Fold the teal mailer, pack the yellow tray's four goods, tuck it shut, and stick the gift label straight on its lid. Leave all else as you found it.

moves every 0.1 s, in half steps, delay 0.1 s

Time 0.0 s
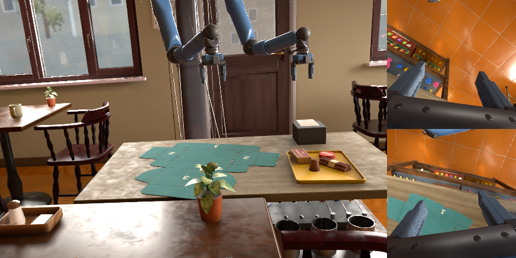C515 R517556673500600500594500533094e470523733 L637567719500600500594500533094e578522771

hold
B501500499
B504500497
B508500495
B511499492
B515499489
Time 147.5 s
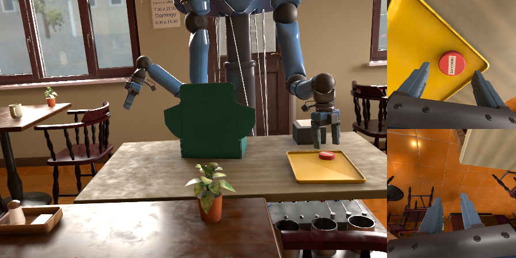C515 R407580671455588487529500404034e497575697 L614612561504600492590500543078e610561645

L500540500
L500522500
hold
hold
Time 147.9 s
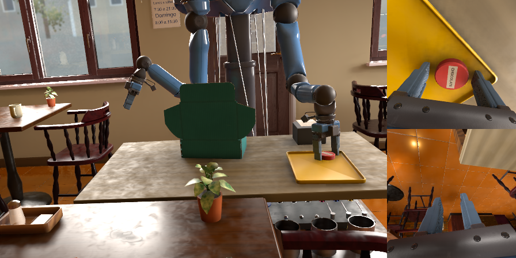C515 R407580671455588487529500404034e497575697 L614619560504600492589500545078e610561645

L500498500500500500497
hold
hold
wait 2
L500500500500500500497
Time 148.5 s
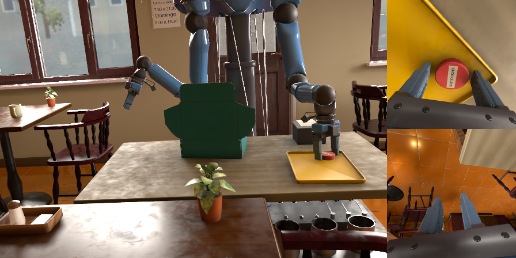C515 R407580671455588487529500404034e497575697 L614619560504600492589500545075e610561645

hold
L501500502500500500497
hold
L500500500500500500497
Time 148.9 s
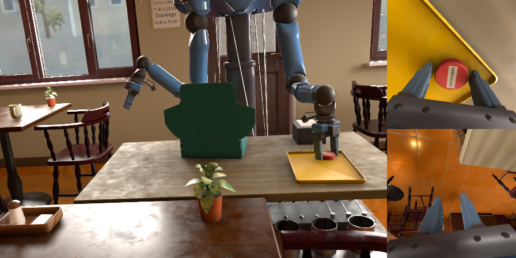C515 R407580671455588487529500404034e497575697 L614619561504600492589500545069e610562645

hold
L500498500500500500497
hold
L500500500500500500497
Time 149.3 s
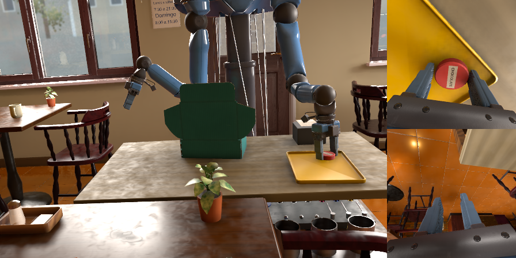C515 R407580671455588487529500404034e497575697 L614619560504600492589500545063e610561645

hold
L500498500500500500497
hold
L500500500500500500497
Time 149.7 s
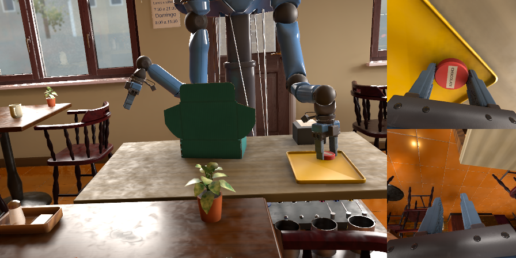C515 R407580671455588487529500404034e497575697 L614619560504600493589500545056e610561645

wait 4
L500478500
L498452501498500501500
L489426505493500499500
L476408514487502500500
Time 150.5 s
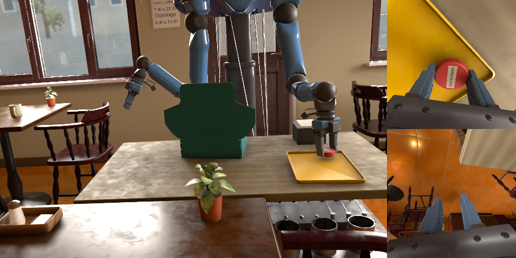C515 R408580671455588487529500404034e497575697 L614612560504600491589501545056e609562646

L454410524482510500500
L434426534482520500500
L422454542486536498500
L415480545491554495500
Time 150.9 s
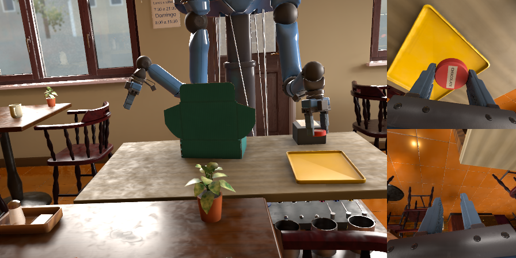C515 R407580671455588487529500404034e497575697 L602594566502597478594506535056e605567655

L410496548495562494500
L403500549493562495500
L401500548494562496500
L400500546496562495500
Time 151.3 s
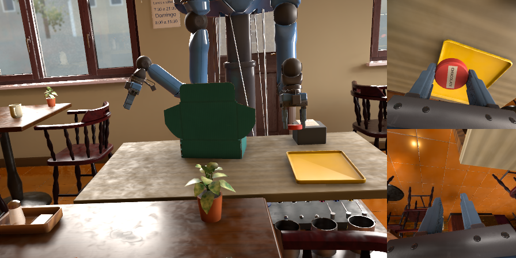C515 R408580671455588487529500404034e497575697 L582593577495596473599502489056e601570664

L393502545500554496500
L387502543505542496500
L383502538506536495500
L380502536508532494500
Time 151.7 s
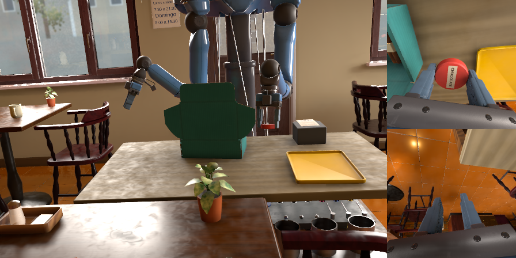C515 R408580671455588487529500404034e497575697 L558593587489597476588498453056e594570665

L379502534508530494500
L380504531508530494500
L380504531509530496500
L380502531509530496500
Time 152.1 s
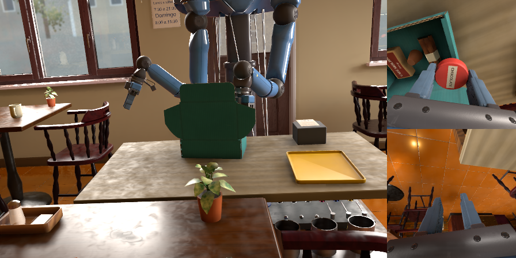C515 R407580671455588487529500404034e497575697 L531594594490598485574497433056e581565660

L381502530509532496500
L385502529508530494500
L403500524506524495500
L429498519504518498500
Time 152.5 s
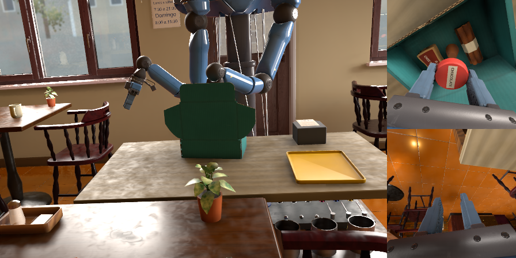C515 R407580671455588487529500404034e497575697 L505595600493600493556499417056e566555655

L462498509503510501500
hold
L502500499
hold
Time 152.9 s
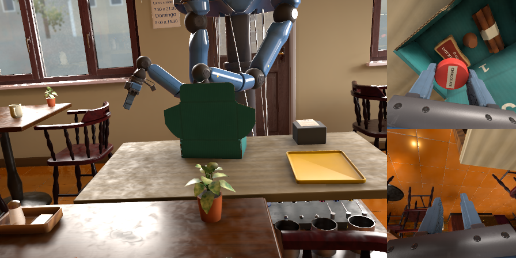C515 R407580671455588487529500404034e497575697 L498595602493600496551500414056e563553655

hold
hold
L502520499
L504544498
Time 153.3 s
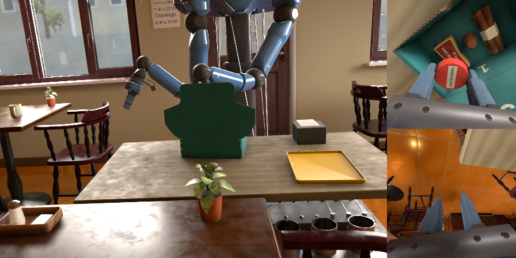C515 R407580671455588487529500404034e497575697 L498595602492600495551500414056e563553655

L504562498
L500564500
L500550500
L501530502500500500510
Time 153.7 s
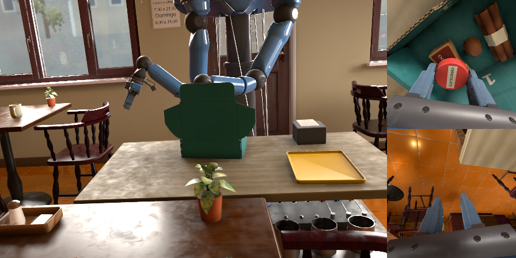C515 R408580671455588487529500404034e497575697 L498609602493600496551500414056e564554656

L501514502
hold
L500498500
hold
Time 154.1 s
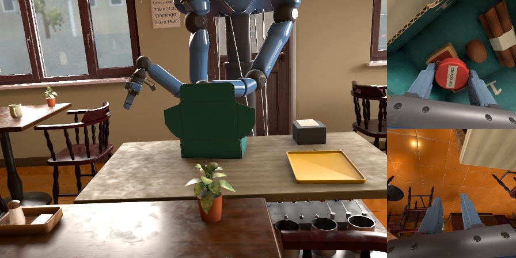C515 R407580671455588487529500404034e497575697 L498612602493600496551500414066e564555656

hold
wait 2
R500494500 L500496500
R500484500e500486500 L500484500e500486500
R500474500e503472501 L500474500e501474502
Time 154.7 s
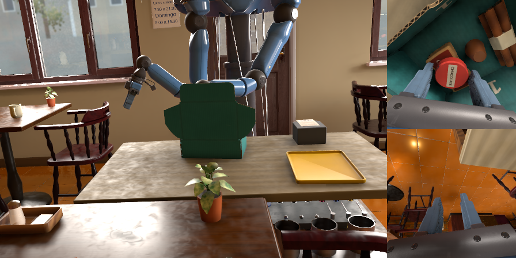C515 R407579671455588487529500404034e496574697 L498610602493600496551500414066e564553656

R500474500e503472501 L500474500e501472502
R501486502e503484501 L501486502e501486502
hold
hold
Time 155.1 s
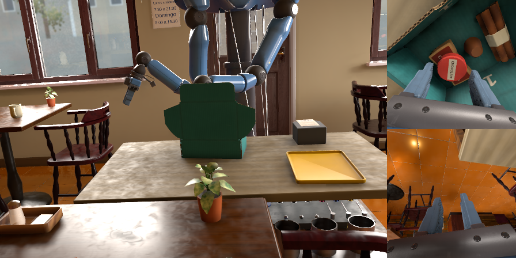C515 R408575671455588487529500404034e497570697 L498607602492600496551500414066e564550656

hold
hold
R512496474501484502500 L502468499
R524492444504464503500 L508436498498500501497
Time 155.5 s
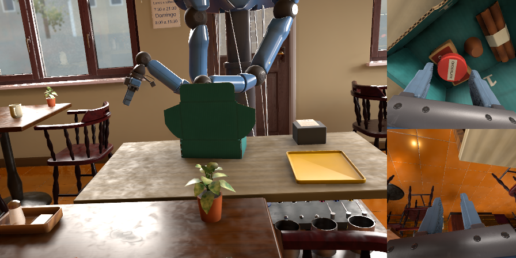C515 R408575669455588485534501406034e497570697 L498604602493600496551500414066e564550656

R538490417504446505500 L539426493494504501500
R550490401504436505500 L578436487489508501500
R559488396505430506500 L609454481486512502500
R567488399503428507500 L625472478481516502500
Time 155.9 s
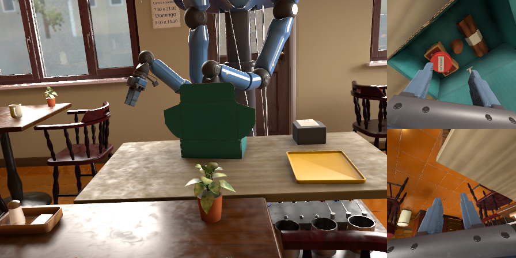C515 R419573648462587469572507431034e497570696 L513590599490599488546494412063e574556659

R573490403502428508500 L634480478480516501497
R578490409500428509500 L634480478480516501500
R584492416498428510500 L631480477481516502497
R591492421499428512500 L630480475481516502500
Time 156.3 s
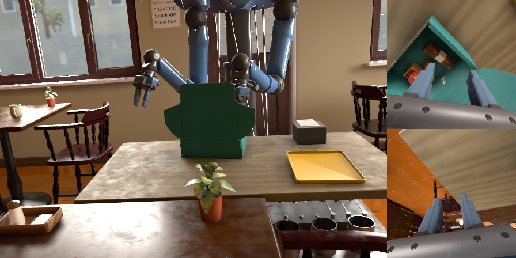C515 R436571628478586453597514478034e498570696 L542585595486596475535482408057e591565668

R597492429497430512500 L630480471480516501497
R602492435494430512496 L629478463480516501500
R606492443493428512500 L625478456485516501497
R608492448493428512500 L621478447488516499500
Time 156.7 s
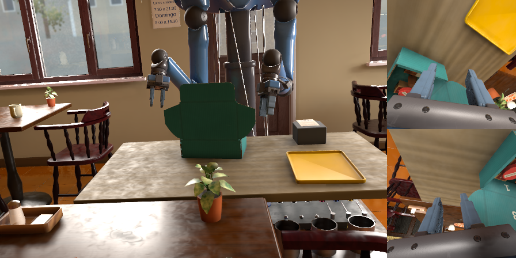C515 R458569614497583444592524530034e499570696 L570580587480591465524470408051e602568673

R613492457491430513500 L616478438492516497497
R616494464488430512500 L613476430496516495500
R618494472488430512500 L609476426498516496497
R615496480485432511500 L605476423498516496500
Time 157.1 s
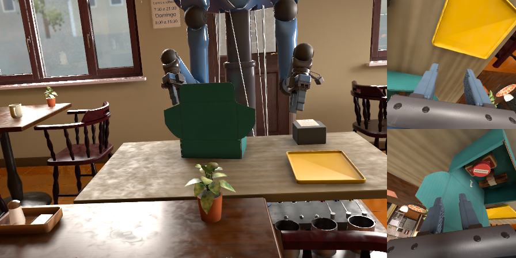C515 R483568606520579442562536570030e500570697 L595575572477590464511466407045e608564661

R597498489486444509500 L606474420497516495497
R571498495490458507500 L601476425497516495500
R539498499495476503500 L583480438496512497497
L562484455497508499500
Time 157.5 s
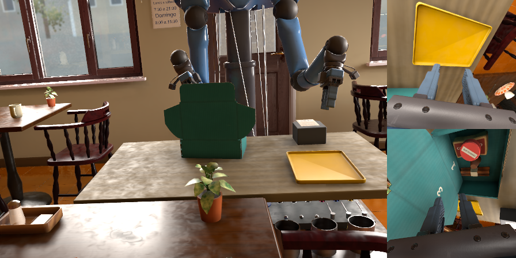C515 R500568604533577445534544583030e500570697 L617570556475590465500464407039e618556645

L533490475499504498497
hold
L498500501499500498497
hold
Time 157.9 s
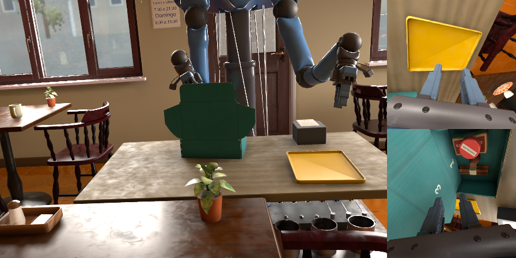C515 R500568604534576445534544583030e500570698 L621569553475590465497464407033e620554642

L500500500500500500497
B497496498
B491488495
B485479492
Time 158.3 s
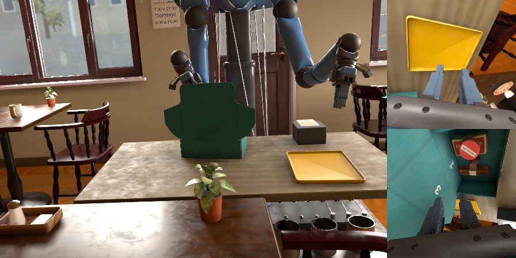C515 R498568606533577445535544583030e498570700 L619570553474590466497464407030e617554643

B480471490
B475466487
B472463486
B472462485
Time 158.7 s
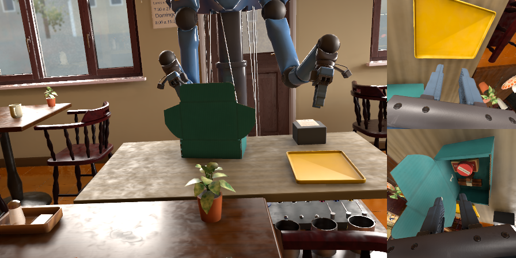C515 R479568620532576444538544581030e484570713 L598569563474591467493464407030e601554652

L503500501 B472462486
B474464486
B477468488
B481474490
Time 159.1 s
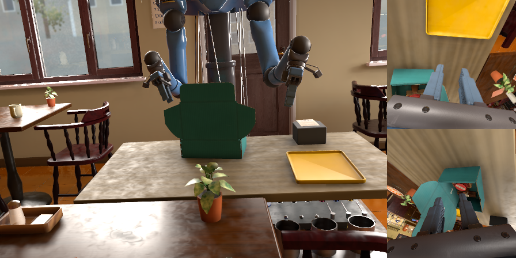C515 R459568636529576442541544580030e469570729 L576569574472590468489464407030e583554663

B486481492
B492489495
hold
hold
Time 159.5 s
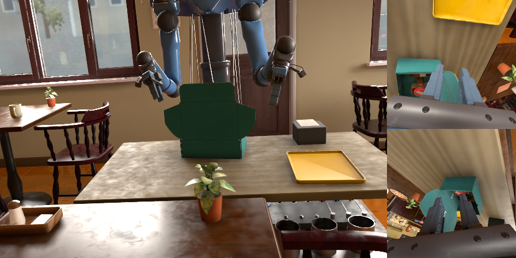C515 R452568643528576442543544579030e463570735 L568569579472590468488464408030e577554667

hold
hold
hold
hold
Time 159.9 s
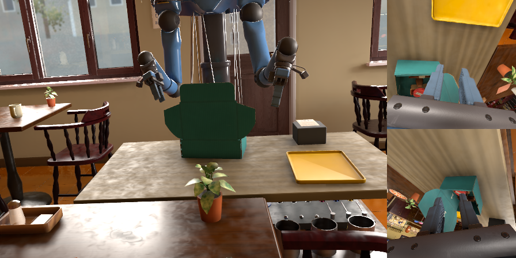C515 R454568642528577442543544579030e464570734 L569569578472590468488464408030e577554667

hold
hold
hold
R500500478506498499500 L492502488512504501500
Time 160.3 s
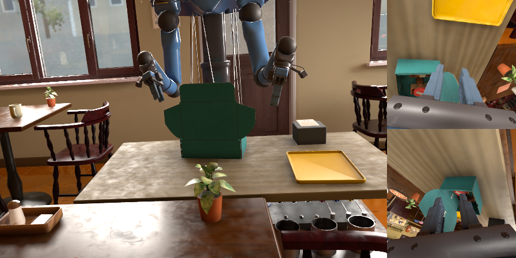C515 R453568642528577442543544579030e463570735 L569569578472590468488464408030e577554667

R499502456513494500500 L480502476524508500500
R497502435518492500500 L471502463533510500500
R495504420521492499500 L467504454538512500500
R495502411517494498500 L456506463537512498500
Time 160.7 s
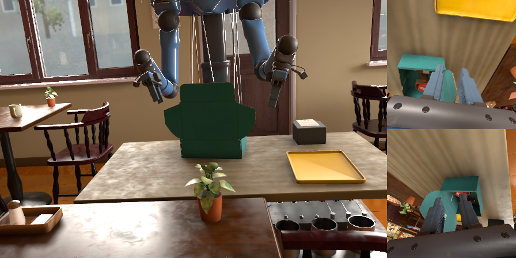C515 R453568629531583454539533586030e457567716 L563570571470595492481486403030e575540651

R496500409511496499500 L444510485533510500500
R496498409511496499500 L437512503522506500500
R497498410513494500500 L440514513
R497500410518492500500 L446516517
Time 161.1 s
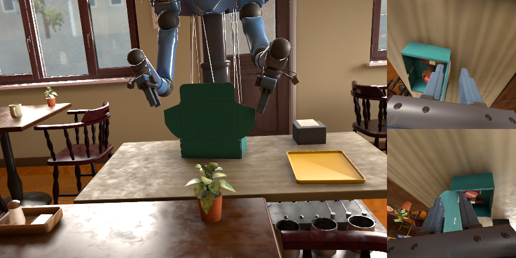C515 R452569608534587464535524591030e452559694 L550573569470595510475503403030e569529643

R501502411525490501500 L453514514
R524510431527490500500 L470510508
R553520457526490499500 L490504503
R560524478520492499500
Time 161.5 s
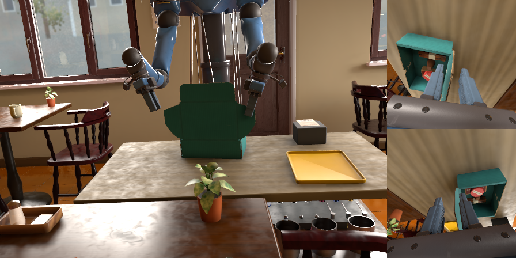C515 R458571593536592486527504596030e451546675 L543575571470595510476502403030e566532645

R553518490513494500496 L501498502500500500496
R532510498508496498500 L501498502
hold
R498500501500500500496
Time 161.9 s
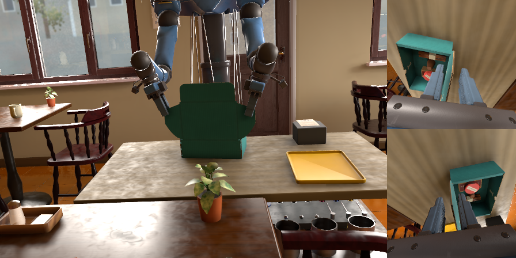C515 R466574591537593493524497597026e455543671 L544575571470595510476502403026e566532644

L500500500500500500496
R500500500500500500496
L501498502500500500496
R501498502500500500496
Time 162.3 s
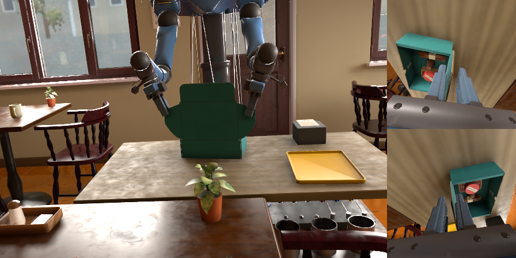C515 R465574591537593493524497597019e454543671 L544575571470595510476503403018e566532644

L500500500500500500496
R500500500500500500496 L500500500
L500498500500500500496
R500500500500500500497
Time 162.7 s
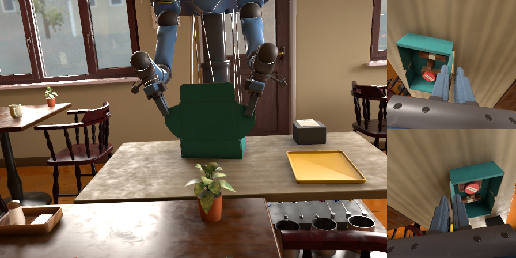C515 R465574591537593493524497597011e455542671 L544575571470595510476503403010e566532644

L501500502500500500497
R501498502500500500497
L500500500500500500497
hold
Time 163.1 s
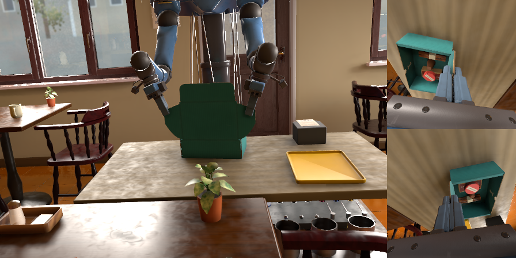C515 R465574591537593493524497597002e455543671 L544575571470595510476503403006e566532644

R500498500500502500500
R501498506500514500500 L501500506500488500500
R504498513500528500500 L502500513500472500500
R510498522500546500500 L501500520499452498500
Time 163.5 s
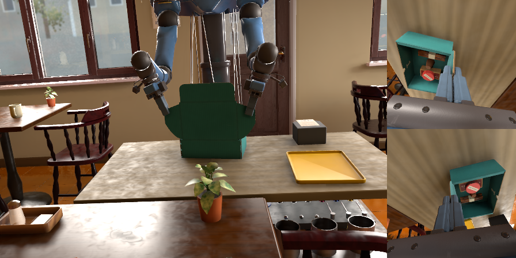C515 R466574592536593489535498594002e455545674 L544575572470595507486503401006e566535647

R516498528501564502500 L500500524499436498500
R524498531501572502500 L496500529499428498500
R527498529501576502500 L493500528499424498500
R533498522501578502500 L488500526501422497500
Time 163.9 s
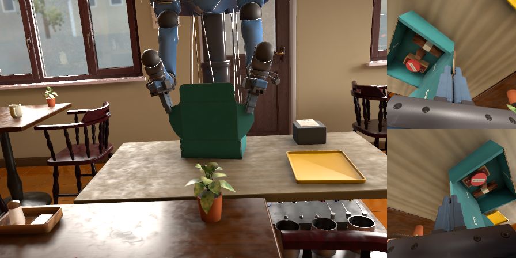C515 R470574599524593473577499563002e461555686 L543575578471595490537502407006e566547658

R535500517501578502500 L484500523501422497500
R537500513501576502500 L482500522501422497500
R537500509501574502500 L478500519501424497500
R535500503501570502500 L478500515502430499500
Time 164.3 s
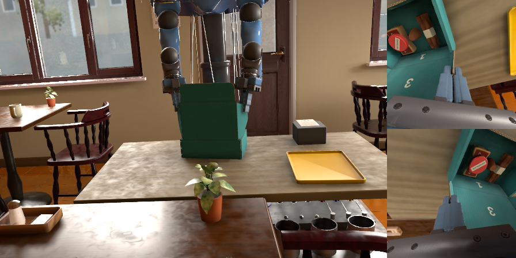C515 R478574602503593465600500509002e468559692 L539575583483596476583500444006e561554667

R532500498500562500500 L481500511500438500500
R525500497498546501500 L486500507500454500500
R516502501496530502500 L490502507498470501500
R511506508490514503500 L497504512490484503500
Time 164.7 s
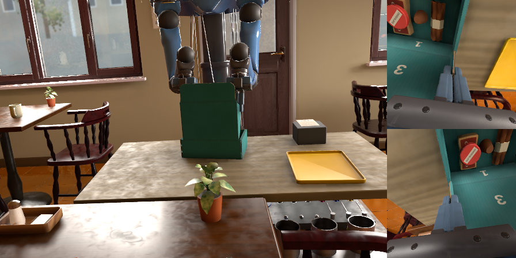C515 R483574602489593465596500472002e474558691 L536575584493595470598500478006e558555671

R507510519480504505500 L502508519480494505500
R507518528472500507500 L506514526473498509500
R508522530467500509500 L508518530467500509500
R508526530465500510500 L508522531464500508500
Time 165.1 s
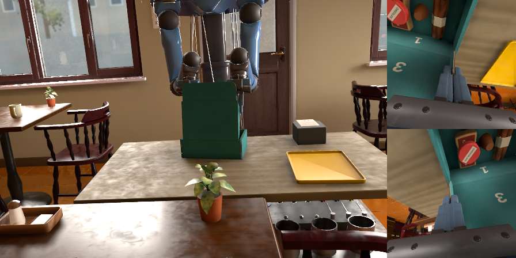C515 R485577607484583447595499470002e473565706 L537578590489587451598501481006e562564687

R508530530464500508500 L508524530464500508500
R507532528462500509500 L506526526463500511500
R506534526462500509500 L506528526463500511500
R504536522462500509500 L507530523462500509500
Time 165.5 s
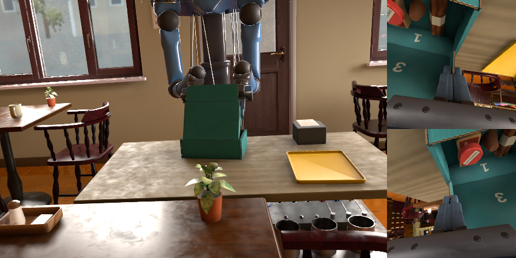C515 R486584613479563425596498471002e468569727 L538583596483568429598503480006e568570710

R503538521462500509500 L506532522462500509500
R503540516462500509500 L504532518463500511500
R502540513462500509500 L505532515465500510506
R501536511469498510500 L503530512468502507500
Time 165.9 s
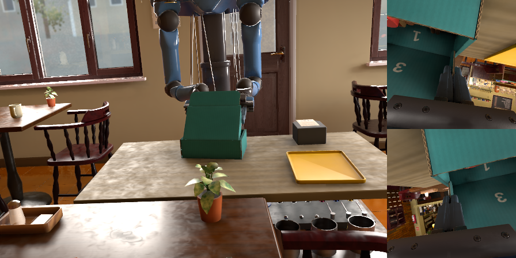C515 R487592616475537410596497472002e462570739 L539591600479543412598504479006e573569728

R497530508474496510500 L503524507474504501500
R500520504484498508500 L504514503482504500500
R501508502
hold
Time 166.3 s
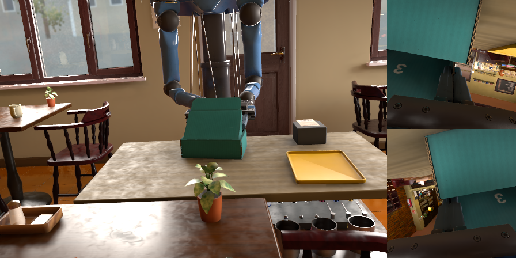C515 R487596617475524406597499474002e461570740 L540594601477531408597501476006e574569732

hold
hold
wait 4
L498498501
hold
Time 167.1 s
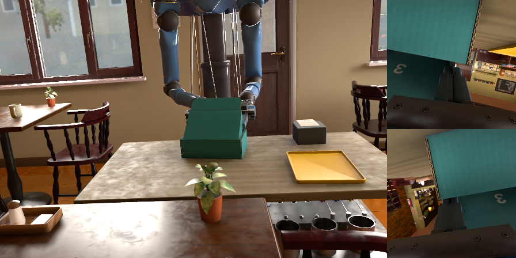C515 R487596617475524406597499474002e461570740 L540594601477531408597501476006e574569732

L500498500
L500498500
L500498500500500500510
hold
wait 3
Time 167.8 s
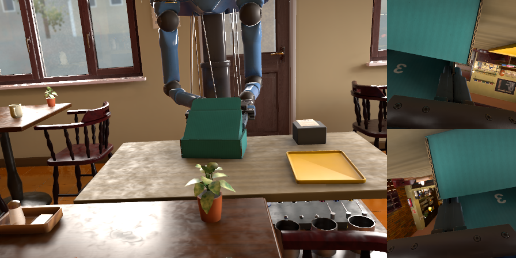C515 R487596617475524406597499474002e461570740 L540594601477531408597501476015e574569732

hold
L501500502
R499504498497500499500 L507494523
R500508496494500501500 L517484549502500499500
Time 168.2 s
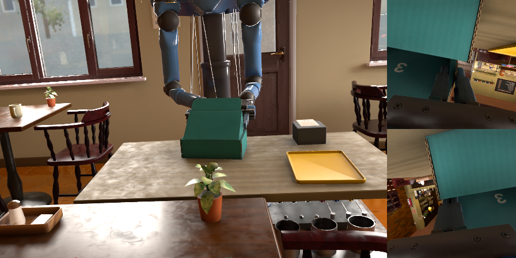C515 R487597617475523406597499474002e461570740 L540593603477531408597501476016e574568734

L540472561515500495500
R501504497 L562460559531502490500
L558450534533510480500
L545442501523520469500
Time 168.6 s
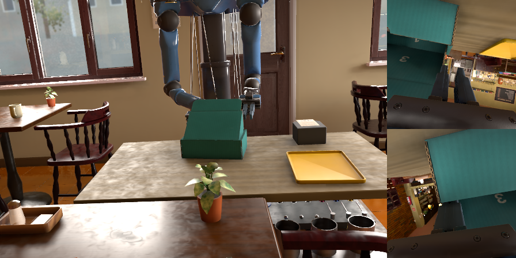C515 R487597617475521405597499474002e461570740 L551585615478548415596497473016e573567743

L523434469507532459500
L505430451493542452540
L494430445485546450540
L489432450483546451540
